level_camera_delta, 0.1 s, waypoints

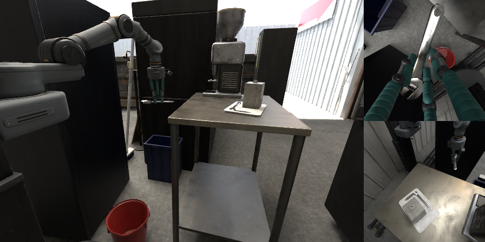R -146 217 1035, 3 100 7, 94 0 -35, 33. Base. Camera 1101, 0 32 95, 100 0 0

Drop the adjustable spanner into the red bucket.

R500535500500501500467 B500500500
